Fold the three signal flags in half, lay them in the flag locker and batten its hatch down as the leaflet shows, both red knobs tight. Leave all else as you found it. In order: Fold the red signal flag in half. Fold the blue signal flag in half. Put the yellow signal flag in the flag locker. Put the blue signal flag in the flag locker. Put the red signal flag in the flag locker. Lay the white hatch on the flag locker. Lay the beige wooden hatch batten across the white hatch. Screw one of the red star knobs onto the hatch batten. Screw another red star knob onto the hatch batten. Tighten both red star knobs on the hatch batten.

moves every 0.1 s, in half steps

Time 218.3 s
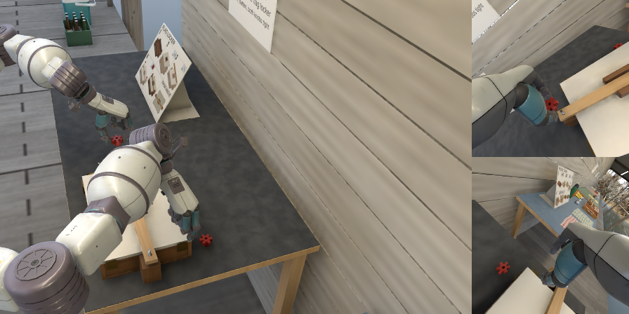C539 R479721454499600500558501419034t521520653i521596655m509554593e428666365 L416715540500600501407500463017t522468653i523418655m509444578e308673610

R530502564500538498500e510444608
R533504570500538498500e504448613
R533512574500534498500e502456623
R536528580500526498500e495458628
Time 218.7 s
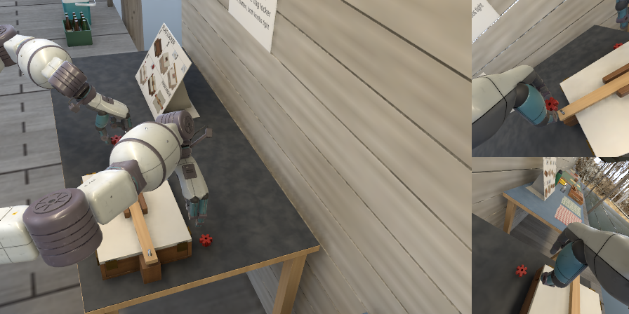C539 R485722467500600500537500407034t521520653i521596655m509554593e429656390 L416715540500600501407500463017t522468653i523418655m509444578e308673610

R536540578500518498500e495482618
R529538562e498506585 L500500500498500500500
R520532541
R511518517
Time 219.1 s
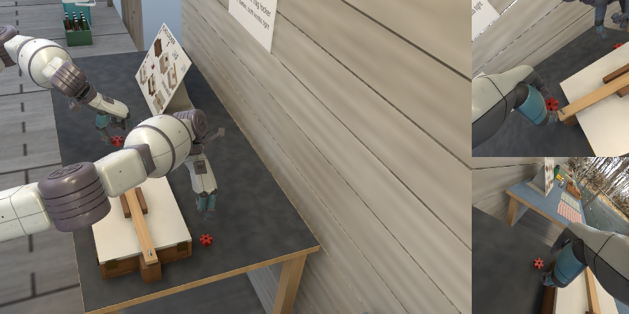C539 R492731481500600499529500404034t521520653i521596655m509554593e429655409 L416715540500600500407500463017t522468653i523418655m509444578e308674611

R503506504
hold
hold
hold
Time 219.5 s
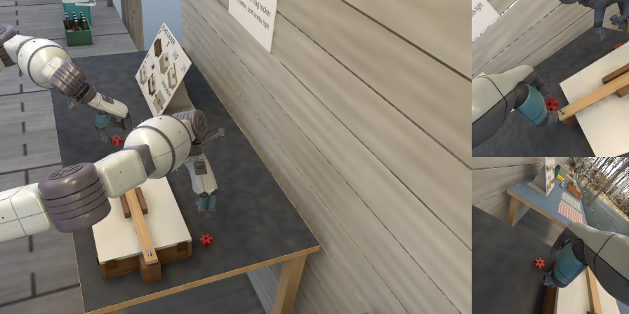C539 R492731481500600500530500405034t521520653i521596655m509554593e429656410 L416715539500600500407500463017t522468653i523418655m509444578e308674611

hold
R500500502
L500500502
hold
hold
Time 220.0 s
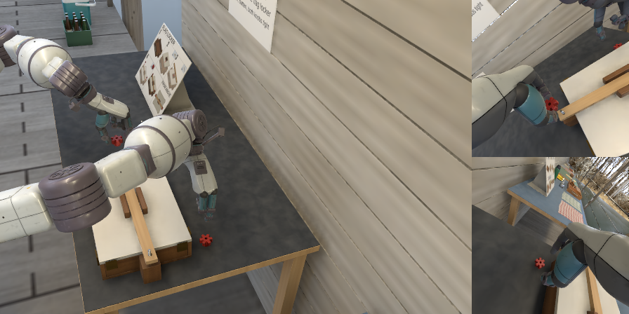C539 R492731481500600500530500405034t521520653i521596655m509554593e429656410 L416715540500600500407500463017t522468653i523418655m509444578e308674611

hold
R504524489500504500500
R509550478500510500500
R514572472500514500500
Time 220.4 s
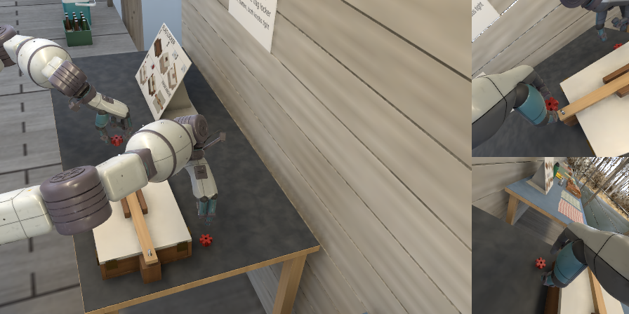C539 R492736479500600500527500404034t521520653i521596655m509554593e430659409 L416715540500600500407500463017t522468653i523418655m509444578e308674611

R514576472500514500500
R509570478500510500500
R504558487500506500500 L500500500
R501546494
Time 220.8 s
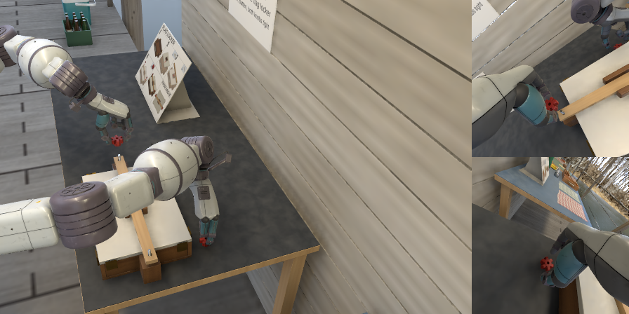C539 R495750474500600500519500402034t521520653i521596655m509554593e432667408 L416715540500600500407500463017t522468653i523418655m509444578e308674611

R500538498
R500522500
hold
R500500500
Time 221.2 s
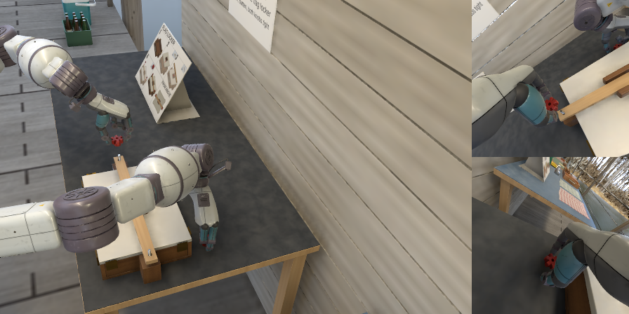C539 R495756474500600500519500402034t521520653i521596655m509554593e433670408 L416715540500600500407500463017t522468653i523418655m509444578e308674611

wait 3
Rt500503500i500497500
Rt500504500i500495500
Rt500504500
Rt500504500i501495500
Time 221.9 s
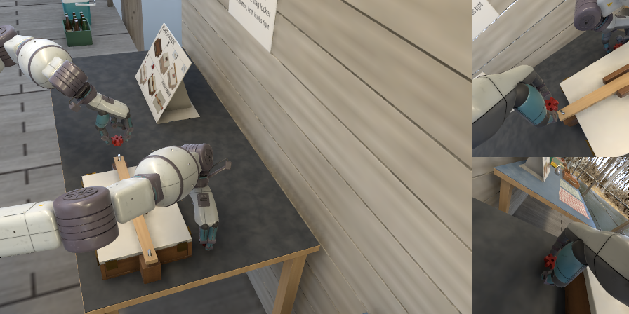C539 R494756474500600500519500402029t521523653i522592655m509554593e433670408 L416715540500600500407500463017t522468653i523418655m509444578e308674611

Rt500504500i501495500
Ri501495500
Rt500504500i500495500
Rt500504500i500495500
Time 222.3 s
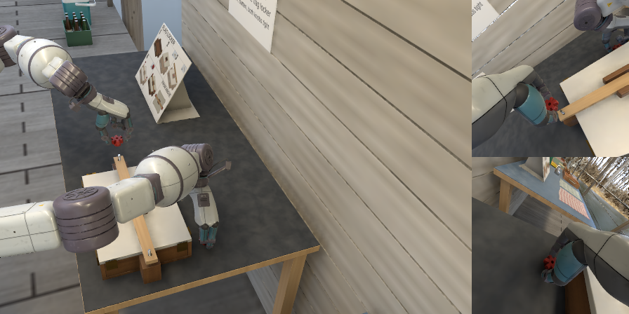C539 R495756474500600500519500402023t522527653i523587655m509554593e433670408 L416715540500600500407500463017t522468653i523418655m509444578e308674611

Rt500504500i500495500
Rt500504499i500495499m500500499
Rt501514497i502486497m500500497
Rt502523494i504477493m500499496
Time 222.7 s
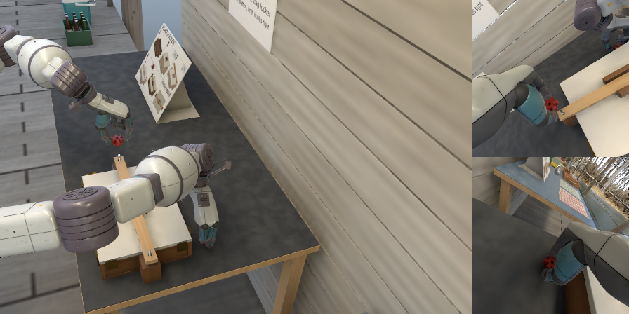C539 R494756474500600500519500402019t521530653i523584655m509554592e433670408 L416715540500600500407500463017t522468653i523418655m509444578e308674611

R500486500t502526493i504475492m500500496
R500458500t503528492i504474491m500500496e494472499
R500424500t503521495i503481495m500500496
R498396500t503514497i502488497m500500496
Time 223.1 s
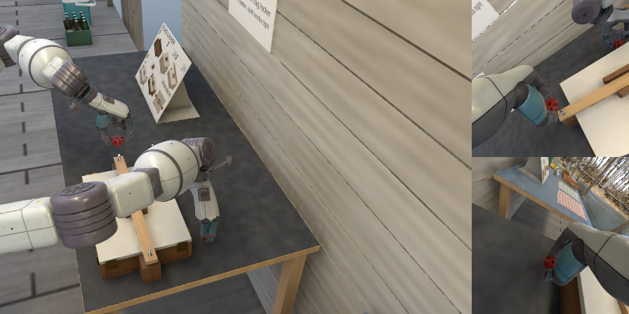C539 R495750474500600500519500402017t520531653i523582654m509554587e432665408 L417715540500600500407500463017t522468653i523418655m509444578e308674611

R495382497500498500500t503513497m500500496
R493378493500492500500m500500496
R486398488500482500500t503515497i502486497m500500496
R479432481500472502500t502514497i501487497m500500496
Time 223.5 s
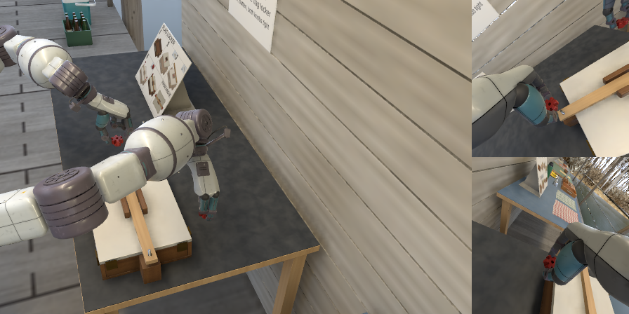C539 R493723473501600500525500403018t521530653i523583655m509554582e428653403 L416715540500600500407500463017t522468653i523418655m509444578e308674611

R472462476500466502500t503515497i502486497m500501497e485460440
R472478474500462500500t503518496i502483495
R472486474498462500500t503521495i503480494m500501499
R472494474498464502500t503524494i503477493
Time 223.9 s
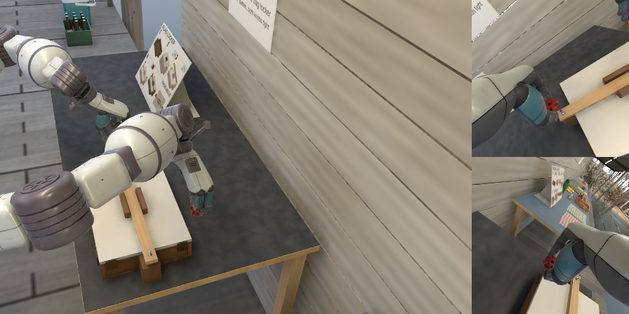C539 R487717468501600500550500414018t521531653i523583655m509555579e425646389 L416715540500600500407500463017t522468653i523418655m509444578e308674611

R472498474500464502500t504527492i504474491m500501500
R472498474500462502500t504530491i505472490
R472498474500462502500
R472498474502464500500
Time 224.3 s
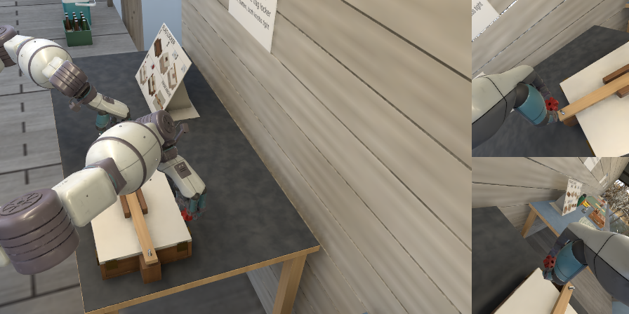C539 R481716462500600499572500431017t521531653i524582654m509556579e423645375 L416715540500600500407500463017t522468653i523418655m509444578e308674611

R472500476502464500500
R472500476500462502500e489524427
R472498476500462502500e493542424
R472500474500464502500e493550424
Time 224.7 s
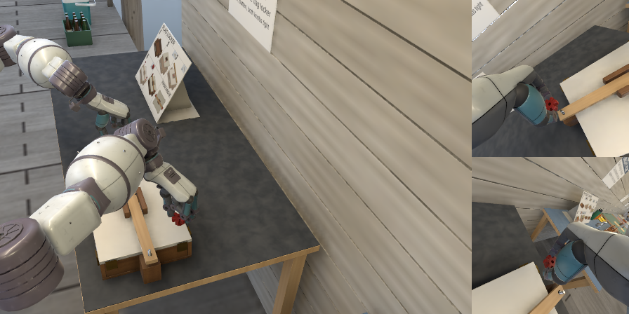C539 R475716457500600500588500453017t521532653i524582654m509556579e420649360 L416715540500600500407500463017t522468653i523418655m509444578e308674611

R472500474500464502500e487542427
R472498474500464500500e482534432
R470500474500462500500e482546430
R470500476502462502500e480548432
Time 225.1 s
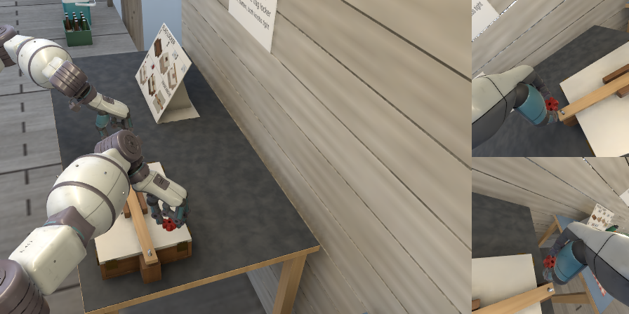C539 R469715452501600499598499479017t521532653i524582654m509556579e417658345 L416715540500600500407500463017t522468653i523418655m509444578e308674611

R474500474502464502500e472532431
R474498474502464502500t506529491e471530440
R470498476500462502500e473542439
R470498476500462502500e471542442
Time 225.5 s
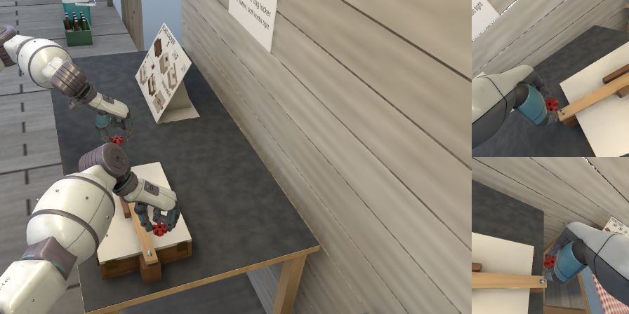C539 R464715447500600500600500502017t521532653i524582654m509556579e411666331 L416715540500600500407500463017t522468653i523418655m509444578e308674611

R474500476500464502500
R474498476502466502500
R477498479502470500500
R482500485500476500500
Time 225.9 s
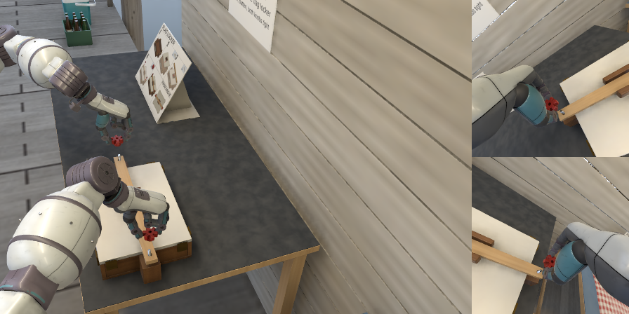C539 R457715441501600500595499531017t522532653i524582654m509556579e405672321 L416715540500600500407500463017t522468653i523418655m509444578e308674611

R491500491500486502500t505527492i503475492
R497500496500494502500t504520495i502482495m500500499
Rt503513497i500488497
Ri501488497
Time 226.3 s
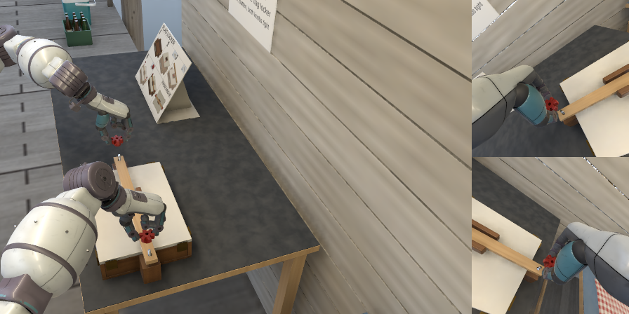C539 R456715440500600500593500537018t523531653i523583655m509556578e403673318 L416715540500600500407500463017t522468653i523418655m509444578e308674611

hold
hold
hold
hold
R500522502503500495500 L502522500
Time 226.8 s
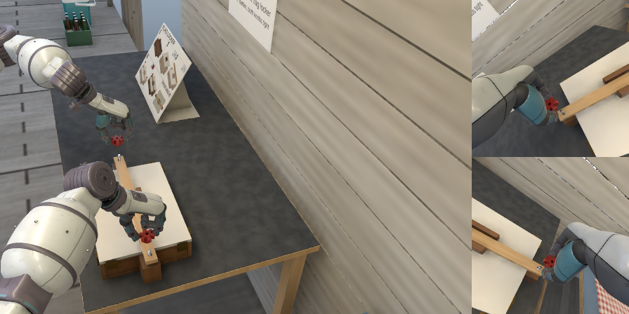C539 R456715440500600500593500537018t523531653i523583655m509556578e403673319 L416715540500600500407500463017t522468653i523418655m509444578e308674611

R503544504505500491500 L504544499
R504552501505500491500t502514497i502485496m500500501 L504550499t502486497i502514496
R506542501503500493500t501513498i501487497 L504538501t502487498i502513497
R502524500501500496500i502487497 L500522502
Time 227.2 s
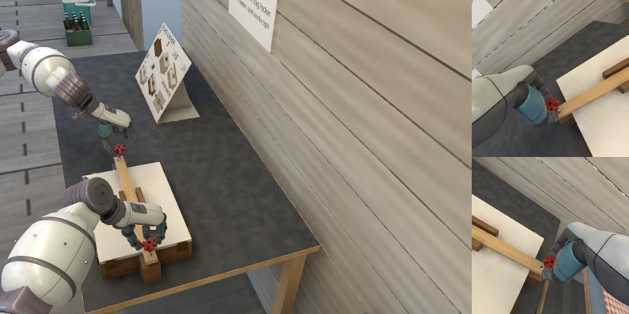C539 R457725440506600503593494537019t523531653i523583655m509556579e402678317 L417724540500600500407500463017t522468653i523418655m509444578e309678611

Rt501513497
hold
hold
hold
L502502500
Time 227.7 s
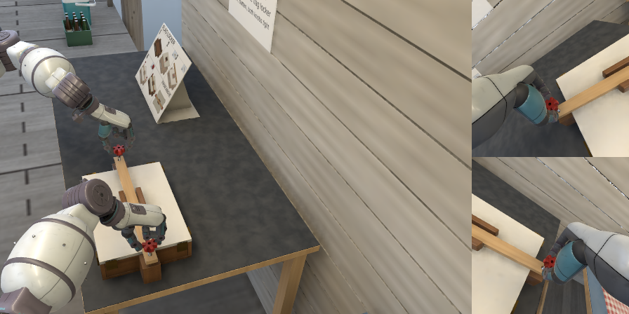C539 R457725440506600503593493537018t523531653i523583655m509556579e402678316 L417725540500600500407500463017t522468653i523418655m509444578e309679611

R500504502 L500506500e500492498
R500508502 L500510500e500498500
R500512502 L500510500e500504500
R500514500t502514497i502486497 L500512500t502487497e502506500
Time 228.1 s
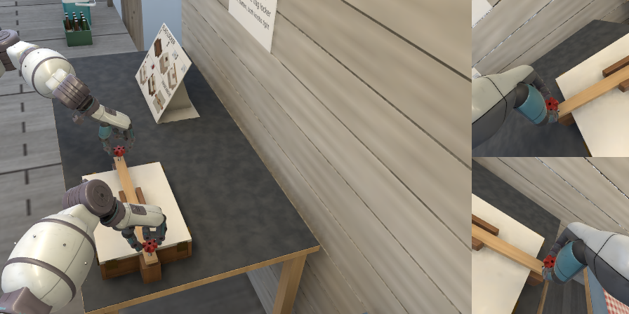C539 R457725441506600503593493537018t522531653i523583655m509556579e402678317 L417726540500600500407500463017t522468653i523418655m509444578e309678611

R502518500t502517496i502483495 L500516500t502484496i502517495
R502500500t502520495i503479494 L502500500t503480495i503521494
hold
R502502502 Lt502480495
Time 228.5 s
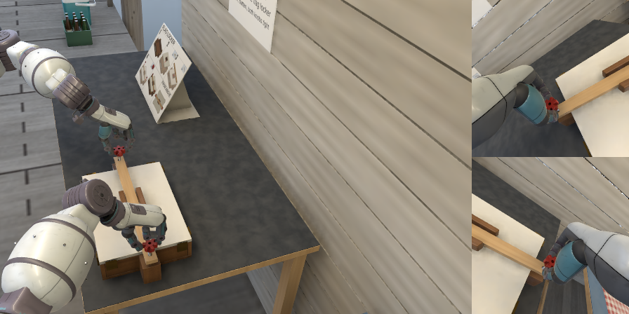C539 R457725441506600503593493537017t522532653i523583654m509556579e402679317 L417726540500600500407500463016t522468653i523418655m509444578e309678611

hold
hold
hold
R500506500t502513498i502487497m500500499 L500502500t501487497i501513496m500500499
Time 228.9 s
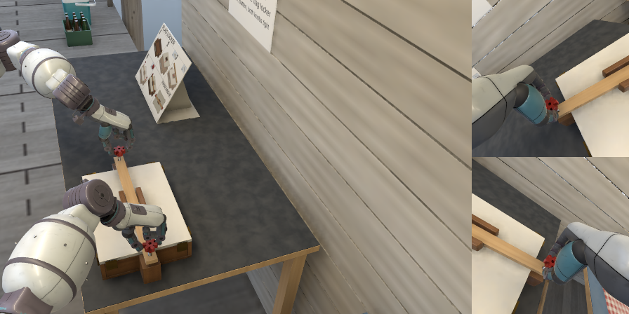C539 R457725441506600503593493537017t522532653i523583654m509556579e402679317 L417726540500600500407500463016t522468653i524418655m509444578e309678611

R502510500t502514497i502486496 Lt501488497
R504510499t502517496i502482495
R506510501t503520495i503480494 Li502513497m500500501
R504510501t503524493i504477493m500500501 Lt502487497
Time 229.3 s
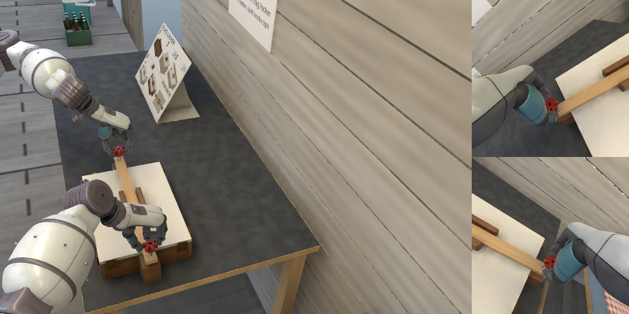C539 R457726441506600503593493537018t522531653i523582654m509556578e402679317 L417726540500600500407500463017t522469653i523418654m509444578e309678611

R501510504t503526493i504474492
R496510503t504529491i505472490
R494510501i505471490
R495510497
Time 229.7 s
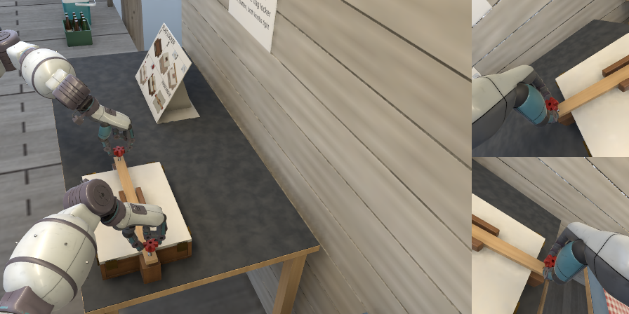C539 R457726442506600503593493537016t521533652i523583654m509556579e403679317 L417726540500600500407500463017t522468653i523418654m509444579e309678611

R497510494
R501510494
R505510493
R508510497
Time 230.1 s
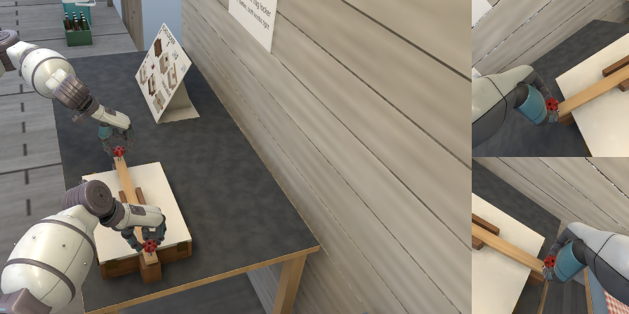C539 R457726441507600503593493537016t522533653i524583654m509556579e402679316 L417726540500600500407500463017t522468653i523418654m509444579e308678611

R508510499
R506510501
R505510503
R500510502
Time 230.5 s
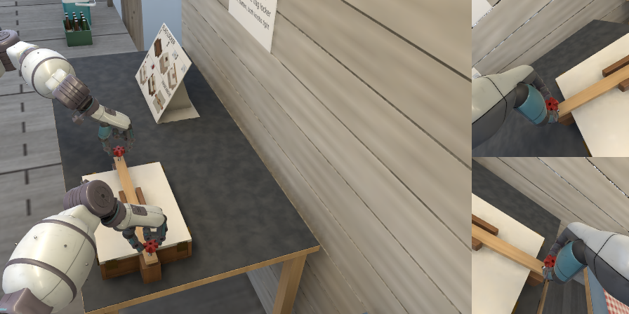C539 R458726441506600503593493537016t522533653i524582654m509556579e402679317 L417726540500600500407500463017t522468653i523418654m509444579e309678611

hold
R498510500
hold
hold
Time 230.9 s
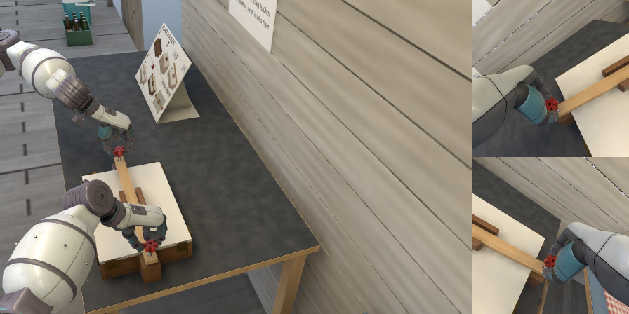C539 R457726441506600503593493537016t521533652i524583654m509556579e402679317 L417726540500600500407500463017t522468653i523418654m509444579e309678611

hold
R506510499
R510510501
R507510503
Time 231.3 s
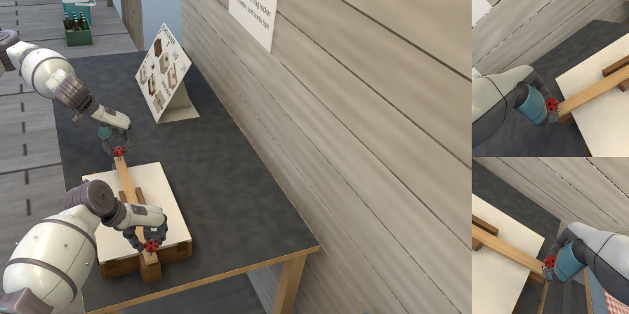C539 R458726441506600503593493537016t521533652i524583654m509556579e403679317 L417726540500600500407500463017t522468653i523418654m509444579e309678611

R501510506t506527492i504472490 Lt501487497
R497510505
R495510505
R492510501 L500500502
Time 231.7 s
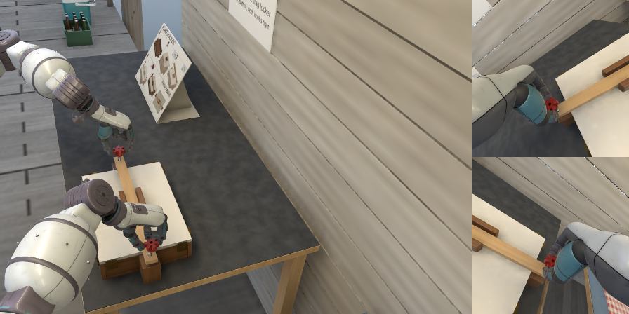C539 R458726442506600503593493537016t522533652i523583654m509556579e403679318 L417726540500600500407500463017t522468653i523418654m509444579e309678611

R492510499
R493508495
R495508493
R499510492
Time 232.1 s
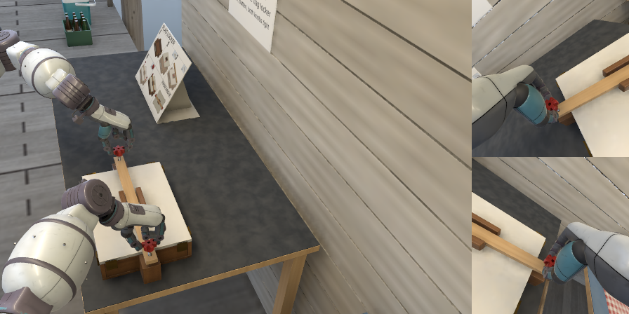C539 R456726441506600503593493537016t523533653i523582654m509556579e402679317 L417726540500600500407500463017t522468653i523418654m509444579e308678611

R503506493
R505500493t503522494i503478493m500500499
R505498495t502515497i502485496m500500498
R508498497t501513497i501487497m500500499
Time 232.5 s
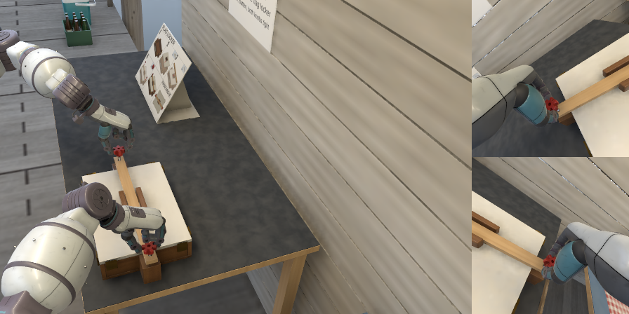C539 R457727440506600503593493537017t525532653i523582654m509556578e402680316 L417726540500600500407500463017t522468653i523418654m509444579e308678611

R510500499t500517496i502484496
R510500501t500521495i502481495m500500501
R510500502t500526493i503480494
R509500505t501529491i504478492e503488504
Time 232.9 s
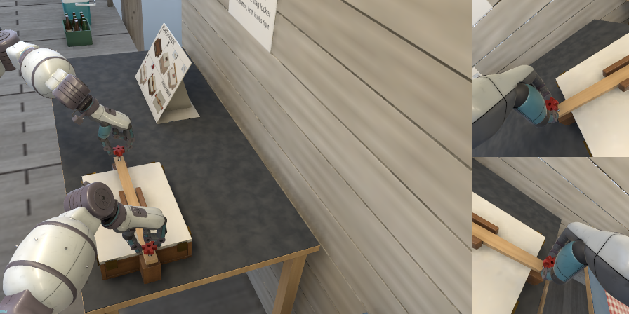C539 R458727440506600503593493537018t525529654i523580654m509556578e402680317 L417726540500600500407500463017t522468653i523418654m509444579e308678611

R507500505t501533490i504476492e503488504
R503500504e503498504
R500500500t501532490 L502502500
R500500500t502533490i504476491
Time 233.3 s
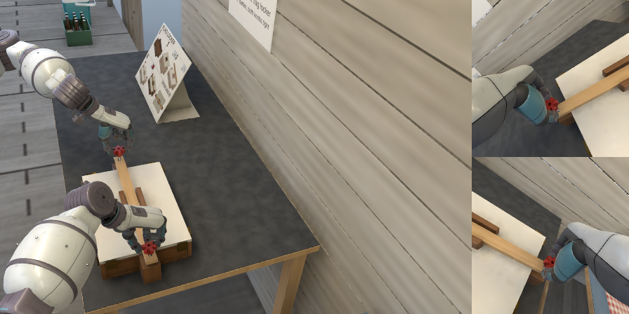C539 R457727441506600503593494537018t523530653i523580654m509556578e402679317 L417726540500600500407500463017t522468653i523418654m509444579e308678611

R502498500
Lt500487497
hold
R502500500
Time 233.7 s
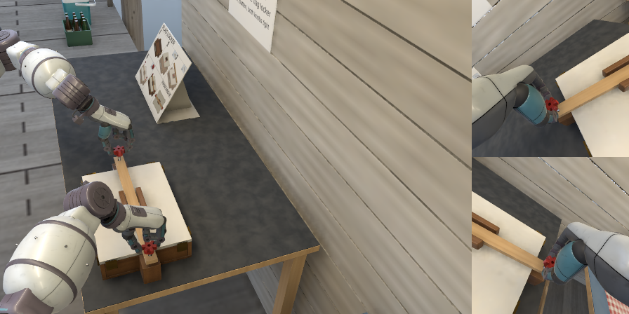C539 R457727441506600503593493537017t523530653i523580654m509556578e402679317 L417726540500600500407500463017t522468653i523418654m509444579e308678611

R500504500 L500506500
R500508500 L500510500
R500510500 L500514502t501485496i502514496
R500510500t502524494i503481494 L500512502t501487497i502513497
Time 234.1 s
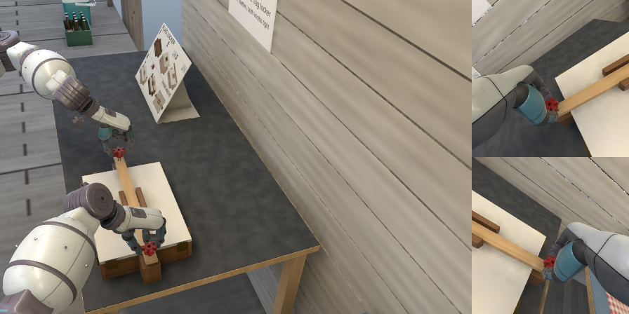C539 R457728441506600503593493537017t523531653i523580654m509556578e402679317 L417727540500600500407500463017t521468653i523418654m509444579e308679611

R500510500t501517496i502488497m500500499 L500512500
R500510500t501514497i502490497 L500512500t501482496i502517496
R502510500 L500514502t501483496i502516496
R502510500i501489497m500500501 L500512502t501487497i502512497
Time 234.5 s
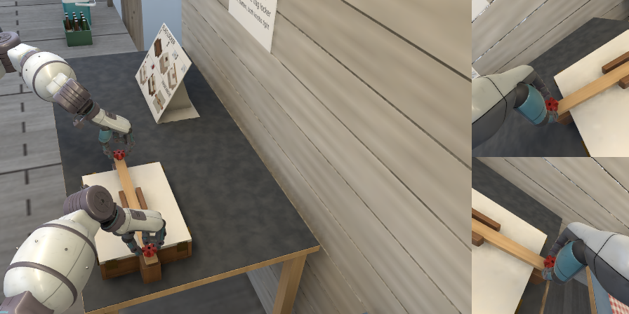C539 R457730441506600503593493537018t523531653i524582654m509556577e402680317 L417730540500600500407500463017t522468653i523419655m509444579e308680611

R502508500t500515497i501487497 L500510502t501485497i502514496
Rt501518496i502484496 Lt501482496i503517495
R502502500t501523494i503479494 L502500502t501477494i503521493
hold
